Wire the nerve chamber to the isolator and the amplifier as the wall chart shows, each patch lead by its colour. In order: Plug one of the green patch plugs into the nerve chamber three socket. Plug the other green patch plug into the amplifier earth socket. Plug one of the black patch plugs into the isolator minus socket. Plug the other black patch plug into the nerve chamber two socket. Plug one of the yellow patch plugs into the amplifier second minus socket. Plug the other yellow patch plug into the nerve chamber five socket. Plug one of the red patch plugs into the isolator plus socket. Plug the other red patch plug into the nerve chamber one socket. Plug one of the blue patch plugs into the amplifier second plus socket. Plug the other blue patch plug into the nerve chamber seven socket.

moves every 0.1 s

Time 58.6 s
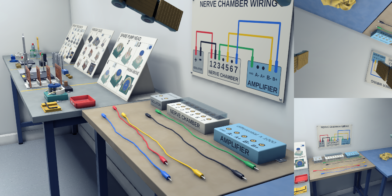C515 R526497357579545541447519582176e425347338

R500500500500500500460
R499504508500499501460
R498511520501497502460
R498519535503495503460
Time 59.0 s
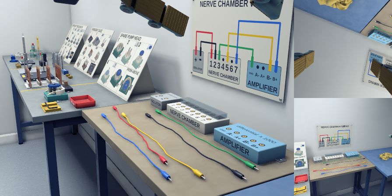C515 R525500362577546543444518581146e427347338

R497525545506493503460
R495528550508491503460
R495529551510490502460
R495530552511490502460
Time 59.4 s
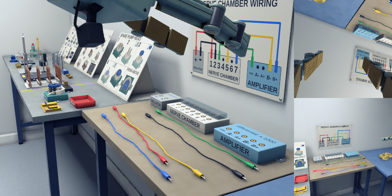C515 R524511383570543557435507576106e443356341

R496530552511490502460
R496529552510490502460
R495529552509490503460
R495529552508489503460
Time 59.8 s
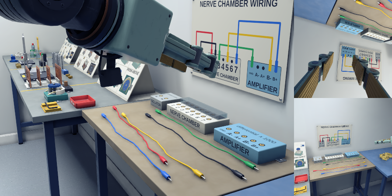C515 R522523404561538570426495567048e463372345

R496529552506489502466
R496529551505489502500
R495529552504489502500
R495529552502489501500
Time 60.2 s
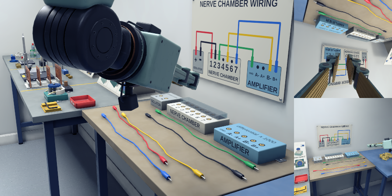C515 R521535426548535580417489555022e479386356

R495528552501488501500
R496528553500488501500
R496528552499489500500
R495527553498489499500
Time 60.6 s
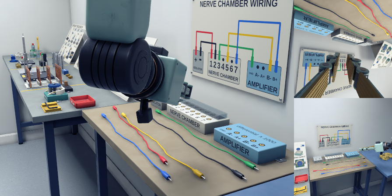C515 R519547448534535587409489540022e488398372

R495527552497489499500
R497527552496488498500
R496527552496488498500
R496526553495489497500
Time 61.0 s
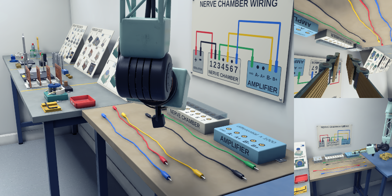C515 R518558469520538590403492525022e493407390

R495526553494490497500
R495524554494490496500
R495523554494490495500
R495521554493490494500
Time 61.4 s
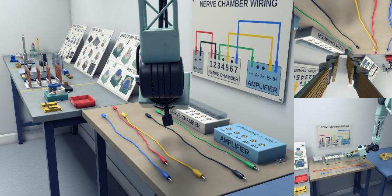C515 R516567489509543590401498511021e492414409

R494519555493490493500
R494518556493490493500
R495519556494491493500
R495518555496492493500
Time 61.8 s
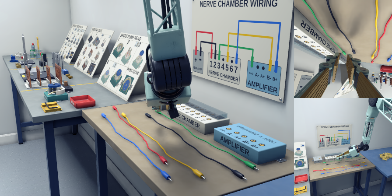C515 R514576515499551586401508494022e488418428

R495517553497493494500
R496515546499495495500
R497510535500497496500
R498506520
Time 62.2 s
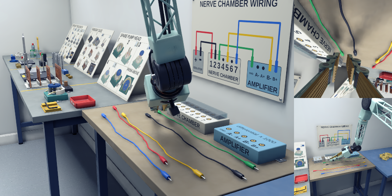C515 R512582531495553585402513486022e484425442

hold
R500500501
hold
hold
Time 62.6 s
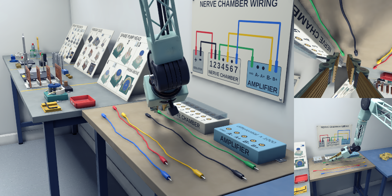C515 R512582533496553585402514487022e484425443

R500501506501501500500
R499503514503502500500
R497506525505504500500
R497507531506506500500
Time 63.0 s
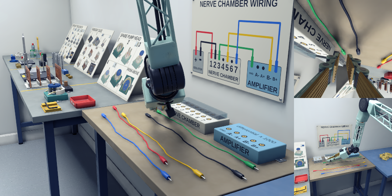C515 R511584540499549587401514491022e483429447

R497510531505506500500
R499512526504504500500
R500511518
R501510510
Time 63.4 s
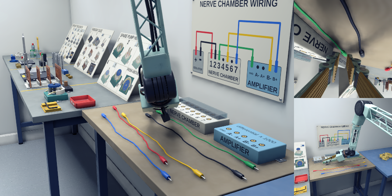C515 R511588550502545589401514495022e481436455

R500505505499499501500
R499503502496495503500
R498501500492491504500
R498500499491488505500
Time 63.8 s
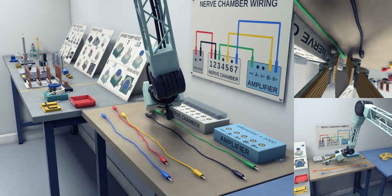C515 R510589551492551586401509486022e482437455

R498499499490488506500
R499500498491489505500
R499500499494492503500
R500500499497496502500
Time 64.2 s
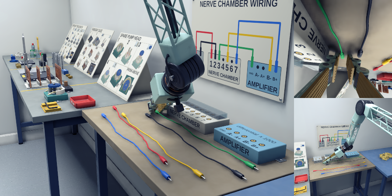C515 R510590550478558578404500472021e482436454

hold
R500499500500501500478
hold
hold
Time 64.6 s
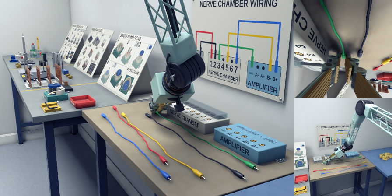C515 R510589550478559578404500473011e482436454

hold
hold
hold
R497487499500499499500
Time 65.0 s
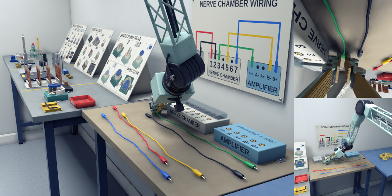C515 R510589550478559578404500473010e482436454

R493473498500498498500
R485461496497496494500
R477460494495492490500
R473464494494489487500
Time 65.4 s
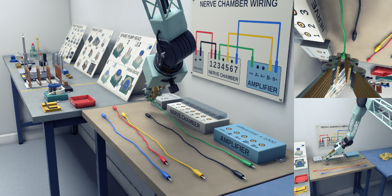C515 R503574548480563575406510466010e475420452

R474468494494488486500
R476473496493487486500
R477474496493487485500
R477474496494487485500
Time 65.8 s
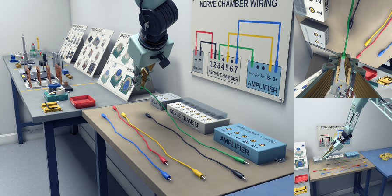C515 R493562546483573566417526450010e462401453

R477475496494488485500
R477474496494487485500
R477475496495487485500
R477476496495487485500
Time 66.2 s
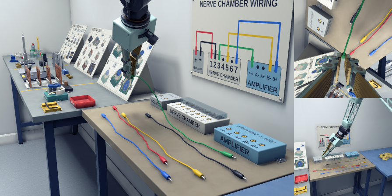C515 R484552545489580559434538435010e448386453

R477475495495487486500
R480475494495487485500
R486477492495488485500
R503487492495489485500
